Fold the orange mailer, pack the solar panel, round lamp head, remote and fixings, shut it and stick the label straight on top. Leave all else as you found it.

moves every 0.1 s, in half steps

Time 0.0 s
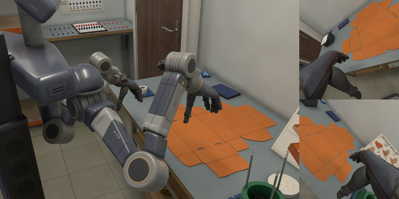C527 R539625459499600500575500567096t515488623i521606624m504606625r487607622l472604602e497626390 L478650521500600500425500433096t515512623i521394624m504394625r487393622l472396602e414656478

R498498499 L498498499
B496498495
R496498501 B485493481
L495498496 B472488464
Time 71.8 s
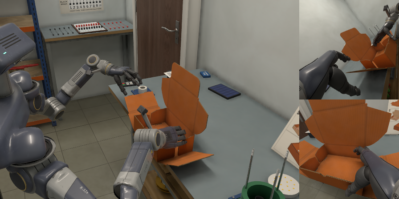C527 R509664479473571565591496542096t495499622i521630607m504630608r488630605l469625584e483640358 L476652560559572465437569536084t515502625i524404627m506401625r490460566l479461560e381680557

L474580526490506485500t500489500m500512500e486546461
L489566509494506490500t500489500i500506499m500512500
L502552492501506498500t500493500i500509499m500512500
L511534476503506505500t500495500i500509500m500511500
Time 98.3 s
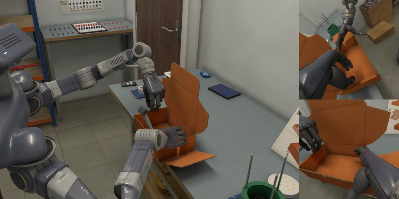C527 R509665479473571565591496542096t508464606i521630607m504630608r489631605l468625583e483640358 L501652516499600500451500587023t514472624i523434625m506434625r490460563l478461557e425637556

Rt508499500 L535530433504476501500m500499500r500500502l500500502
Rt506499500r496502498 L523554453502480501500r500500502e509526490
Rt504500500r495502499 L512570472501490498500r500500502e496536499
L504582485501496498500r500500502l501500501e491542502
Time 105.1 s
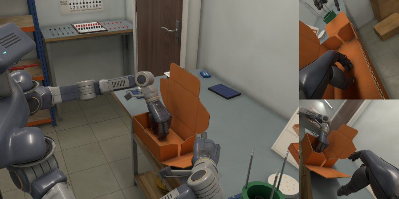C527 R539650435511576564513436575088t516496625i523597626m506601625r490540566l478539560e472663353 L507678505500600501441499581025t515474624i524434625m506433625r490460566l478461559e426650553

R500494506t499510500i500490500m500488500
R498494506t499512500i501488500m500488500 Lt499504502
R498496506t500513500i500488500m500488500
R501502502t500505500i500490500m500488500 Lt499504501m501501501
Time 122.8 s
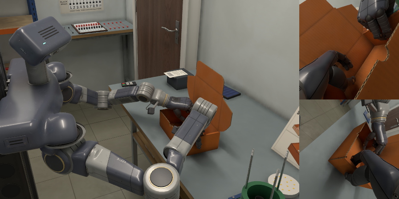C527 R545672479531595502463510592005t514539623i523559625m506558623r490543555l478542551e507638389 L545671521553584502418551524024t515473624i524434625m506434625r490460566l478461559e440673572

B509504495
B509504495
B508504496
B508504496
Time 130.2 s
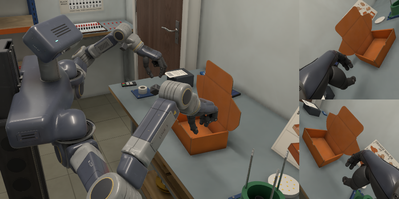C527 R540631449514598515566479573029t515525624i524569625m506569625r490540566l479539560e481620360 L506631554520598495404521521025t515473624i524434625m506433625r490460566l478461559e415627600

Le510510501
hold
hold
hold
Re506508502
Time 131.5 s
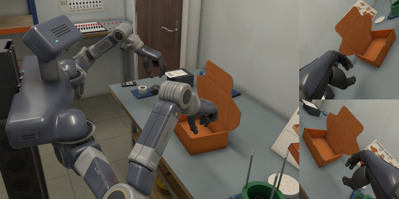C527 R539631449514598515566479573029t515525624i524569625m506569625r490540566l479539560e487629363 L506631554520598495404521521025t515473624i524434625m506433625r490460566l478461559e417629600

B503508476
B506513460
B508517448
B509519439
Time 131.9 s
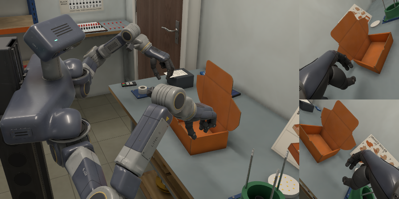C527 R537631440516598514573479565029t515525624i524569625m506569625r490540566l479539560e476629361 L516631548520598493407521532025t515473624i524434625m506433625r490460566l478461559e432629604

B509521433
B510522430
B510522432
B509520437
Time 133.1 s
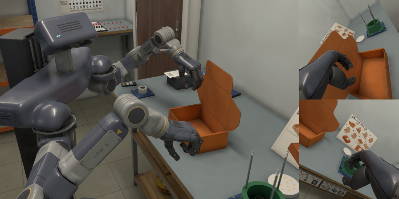C527 R524631415520598507591479535029t515525624i524569625m506569625r490540566l479539560e438629362 L541631524516598487424521562025t515473624i524434625m506433625r490460566l478461559e482629605

hold
Lt499503501i501494501m500499500
Lt499520502i501475500m500487501r499500506l500500502
Lt499541496i499455493m499462497r497485534l501500519
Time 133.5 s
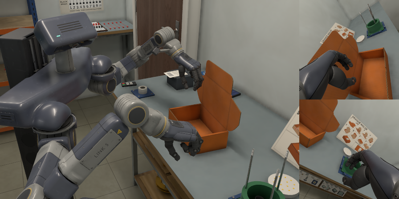C527 R524631415520598507591479535029t515525624i524569625m506569625r490540566l479539560e438629362 L541631524516598487424521562036t515479626i524425626m506430626r490460568l478461560e482629605

Lt500553485i499451486m498447488r496448548l496473543
Lt500540483i497462482m498454483r496420533l490433535
Lt499524485r498426504l490420506
Lt500509491m499488492r502463492l493445485
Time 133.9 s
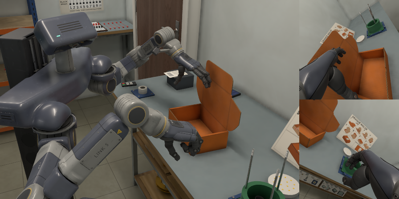C527 R524631415520598507591479535029t515525624i524569625m506569625r490540566l479539560e438629362 L541631524516598487424521562096t514532610i522373609m505374611r486386613l470400603e482629605

Lt501504496i499497498r502486493l501479485
L498500501t501499501i500500501m500501501r501496498l502494493
L482510536499490502500t500499502i500501501m500501501
L461526583501478504500t500499501i500501501
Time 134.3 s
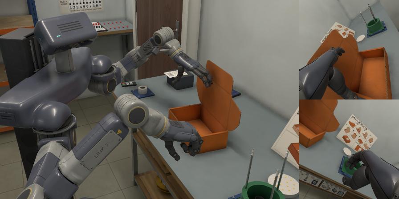C527 R524631415520598507591479535029t515525624i524569625m506569625r490540566l479539560e438629362 L540632527516598487422520559096t515534608i521371608m504371609r487372607l471380589e479630607

L449534610501472504500t500499500i500502501m500501501e396544540
L447536616501470504500i500502501e388548531
L448536612500470506500i500501501
L449536610500470506500e423578500
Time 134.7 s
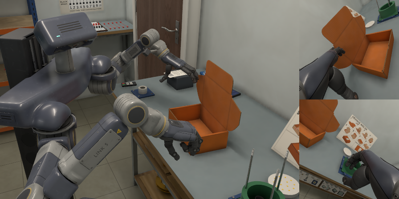C527 R524631415520598507591479535029t515525624i524569625m506569625r490540566l479539560e438629362 L529640552515598491410518540096t515534608i521373609m504372610r487372607l471380589e456641613

L453536611502470507500i500500501e447592488
L460536609502470507500e455576482
L489528599502470507500e481550485
L529518583502470507500
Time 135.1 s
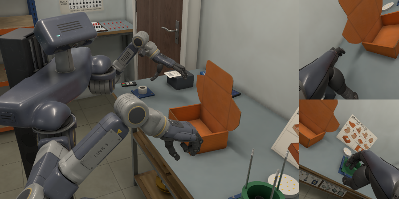C527 R524631415520598507591479535029t515525624i524569625m506569625r490540566l479539560e438629362 L522648576513599494403514518096t515533608i521373610m504372610r487372607l471380589e446659610

L573508566502468507500
L605502556502468507500
L619498549500468506500
L622498548501468504500e581448499
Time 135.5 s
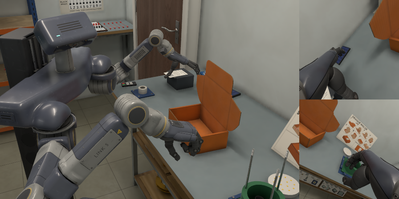C527 R524631415520598507591479535029t515525624i524569625m506569625r490540566l479539560e438629362 L542649589508600496400508494096t515533608i521373610m504372610r487372607l471379589e458652611

L622496548503468505500e585446492
L622496548503468505500e590448483
L622496546503468503500e592446473
L622498546503468503500
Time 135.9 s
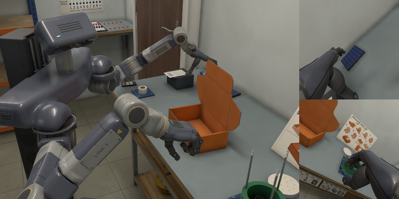C527 R524631415520598507591479535029t515525624i524569625m506569625r490540566l479539560e438629362 L568649600503600498405503470096t515533608i521373610m504372610r487372607l471379589e477641608

L614512544503470503500
L603532539504472501500
L590560533504476501500
L576586527502482501500
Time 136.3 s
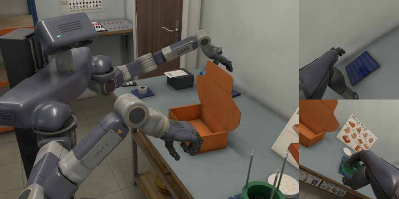C527 R524631415520598507591479535029t515525624i524569625m506569625r490540566l479539560e438629362 L591657610500600499413500451096t515533608i521373610m504372610r487372607l471379588e495635597

L548570515502488501500
L520528503
hold
L499496498
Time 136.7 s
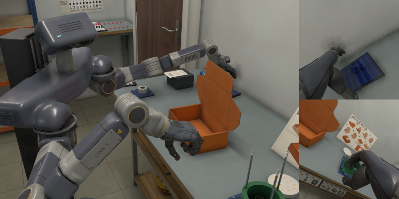C527 R524631415520598507591479535029t515525624i524569625m506569625r490540566l479539560e438629362 L597666612499600499416499446096t515533608i521373610m504372610r487372607l471379588e500637592

hold
hold
hold
L501498496
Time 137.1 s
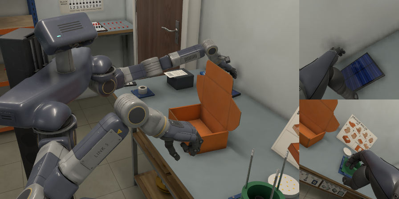C527 R524631415520598507591479535029t515525624i524569625m506569625r490540566l479539560e438629362 L598666612500600500415500447096t515533608i521373610m504372610r487372607l471379588e500637592

hold
hold
L498522499501498498500i500502501m500501501r500501501l500499500e495508505
L497544497m500500501r500502502
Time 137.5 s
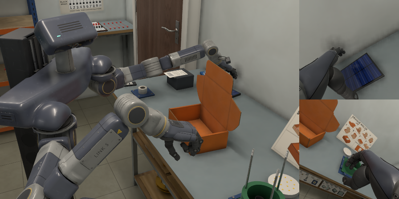C527 R524631415520598507591479535029t515525624i524569625m506569625r490540566l479539560e438629362 L598668611500600500416500446096t515533608i521373610m504373611r487372607l471379588e500638592

L496550499500498500500t500496503i500504503m500501501
L498542499t500499502i499500500
L498528499t500496503i500503502m500503501
L498514499t500501500i500499499m500501501
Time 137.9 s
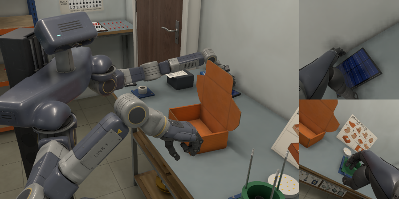C527 R524631415520598507591479535029t515525624i524569625m506569625r490540566l479539560e438629362 L598678611500600500416500445096t515531611i521376612m504374612r487374609l471379588e498643593

Lt500498501i500502501m500501500
Lt500501499i500499499m500500501l500500501
Lt500501500
hold
Li500499500
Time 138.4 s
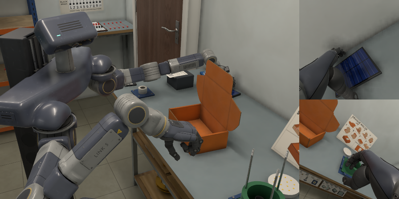C527 R524631415520598507591479535029t515525624i524569625m506569625r490540566l479539560e438629362 L598678612500600500416500445096t515531611i521376611m504375613r487374609l471379588e498644593

hold
L496498499
hold
L496498499
hold
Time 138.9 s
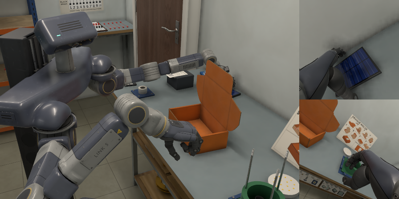C527 R524631415520598507591479535029t515525624i524569625m506569625r490540566l479539560e438629362 L598678611500600500416500445096t515532611i521375611m504375613r487374609l471379588e498644593

hold
L505498505t500496503i500505504m500505504r500504503l501503503
L509498511t500490507i500513509m500513509r500512509l501510509
L507498506t500488508i500513509m500513509r500512509l501510509
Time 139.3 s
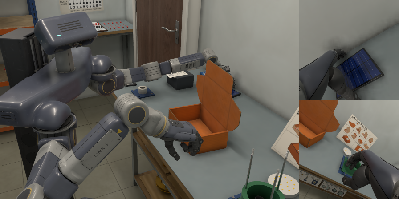C527 R524631415520598507591479535029t515525624i524569625m506569625r490540566l479539560e438629362 L599678613500600500416500445096t515528614i521380616m504380617r487378612l471383592e499643592

Lt500491505i500513508m500513508r500512508l501510508
Li500512506m500513504r500513505l501511508
L498498501t500497501i500513504m500513502r500513503l500510507
Lt500495503i500511502m500511501r500511502l500509506
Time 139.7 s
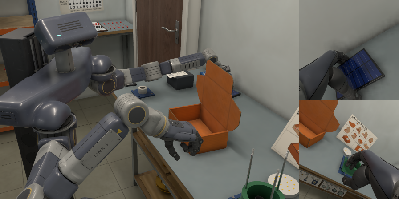C527 R524631415520598507591479535029t515525624i524569625m506569625r490540566l479539560e438629362 L599678613500600500416500445096t515518620i521399625m504399625r487398621l472398604e500643591

Lt500493503i500497499m500500501r500507501l500507504
Lt500488503i500492498m500497500r500506500l500503502
Lt500497501i500501500m500501500r500506500l500504502
Lt500492502i500512502m500505500r500501500l500503501
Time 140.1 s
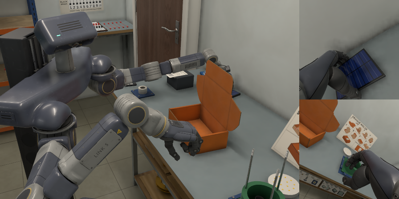C527 R524631415520598507591479535029t515525624i524569625m506569625r490540566l479539560e438629362 L599678613500600500416500445096t516513622i521398625m504399625r487402621l472405607e500643591

Lt500484504i500516503m500507500r501503501
Lt500477504i500514502m500508500r501504501
L496498499i500512502
L498488499t500474505i500516501m500510500l499500500
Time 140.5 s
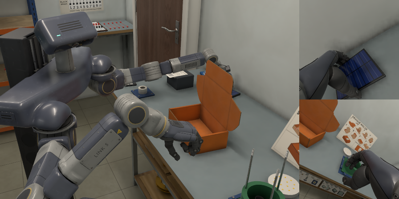C527 R524631415520598507591479535029t515525624i524569625m506569625r490540566l479539560e438629362 L599678613500600500416500445095t516511623i521401625m504401625r487402622l473410609e500642591

L498470499
L499432498l500499500
L499404498
L499430498
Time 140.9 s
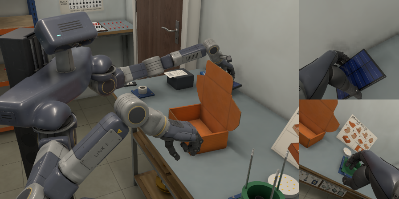C527 R524631415520598507591479535029t515525624i524569625m506569625r490540566l479539560e438629362 L599663613501600500416501445095t516512623i521403625m504403625r488403622l473410609e502636590

hold
hold
hold
hold
L496496499
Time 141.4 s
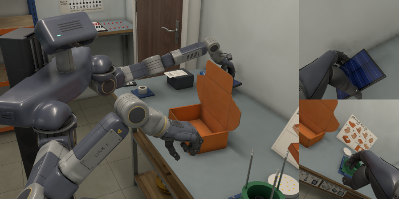C527 R524631415520598507591479535029t515525624i524569625m506569625r490540566l479539560e438629362 L599663613500600500416500445095t516512623i521403625m504403625r488403622l473409609e502634590

L487478494
L472446488e483478516
L448438479500502500500e461484535
L422460466500506500500
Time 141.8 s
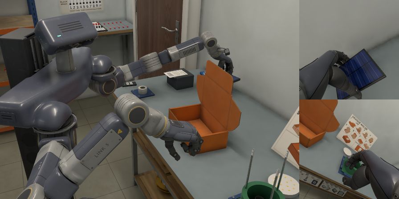C527 R524631415520598507591479535029t515525624i524569625m506569625r490540566l479539560e438629362 L593654610500600500416501446095t516512623i521403625m504403625r488403622l473409609e497632595

L405482460
L396490455498506501500
L391492451498506501500e429528541
L389492451499506502500e433520533
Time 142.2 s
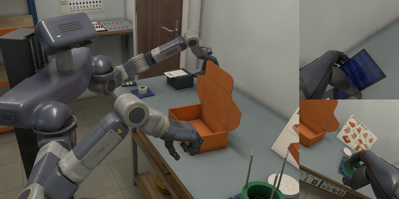C527 R524631415519598507591479535029t515525624i524569625m506569625r490540566l479539560e438629362 L571652601501600501414501449095t516512623i521403625m504403625r488403622l473409609e481639606

L387492450499506502500e437520526
L387492450498506501500t499474505r500502500e443520520
L389490451498506501500e439514518
L389492451498508501500e431492518
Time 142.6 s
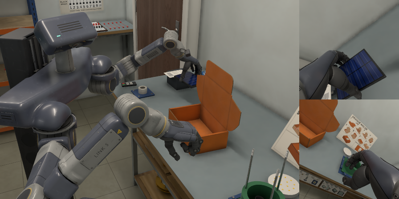C527 R524631415519598507591479535029t515525624i524569625m506569625r490540566l479539560e438629362 L547650590501600501412502453095t516512623i521403625m504403625r487403622l473409609e467643611

L392492449499508504500e433488517
L398492447499506504500e443484511
L417492438498506501500e459474507
L455494423498506501500e493454504
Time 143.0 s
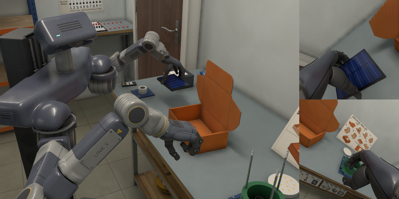C527 R524631415520598507591479535029t515525624i524569625m506569625r490540566l479539560e438629362 L525649578501600501409501458095t516512623i521403625m504403625r487402622l473409609e453639614

L492496409498506501500e528426497
L523500394499506502500e561406488
L537500388499506502500e597420473
L541498387498506499500e624458457
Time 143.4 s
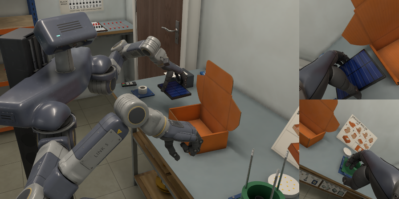C527 R524631415520598507591479535029t515525624i524569625m506569625r490540566l479539560e438629362 L528649556500600501408500462095t515512623i521403625m504403625r487402622l473409609e466621611

L543500389498506499500e645506440
L543500389498506499500e648528420
L541500389500508500500e626516412
L539500388500508500500e598490409
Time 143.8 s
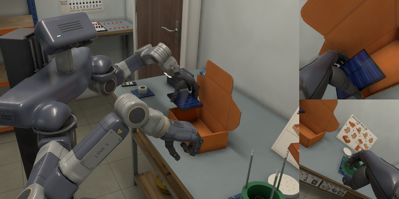C527 R524631415520598507591479535029t515525624i524569625m506569625r490540566l479539560e438629362 L537649534500600500406500465095t515512623i521403625m504403625r487402622l473409609e496623594

L537502394e576480413
L532508413499504498500e550478431
L525518438e527478455
L516528471e509488482
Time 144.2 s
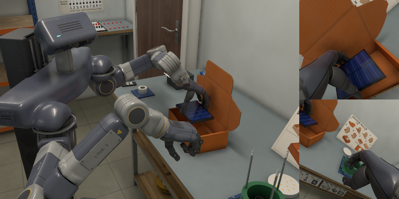C527 R524631415520598507591479535029t515525624i524569625m506569625r490540566l479539560e438629362 L546652511500600500405500469094t515512623i521403625m504403625r487402622l473409609e508618579

L506542493498502499500e498498501
L501562502e493502509
L499576504e498516508
L498576501e503528505
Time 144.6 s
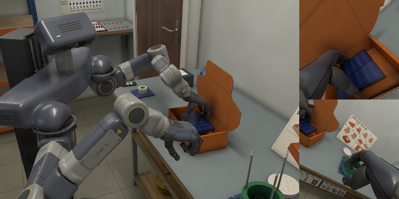C527 R524631415520598507591479535029t515525624i524569625m506569625r490540566l479539560e438629362 L547665510500600500405500470094t515512623i521403625m504403625r487403622l473409609e508619580

L498564501t501475505i499515501m501509500r499503500e504528501
L498550501t500486501m500504500r500503500l500495498
L498534501t500513497i500489499m500495500r500501500
L498498501t501509497m499494500
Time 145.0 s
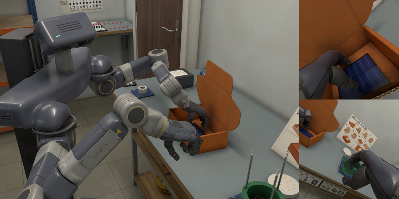C527 R523631415520598507591479535029t515525624i524569625m506569625r490540566l479539560e438629362 L547674510500600499405500470062t515489627i520415626m505411625r487406622l473405607e509624581

Lt501512496r500499500
Lt500508497
Lt500504499
Lt499501500
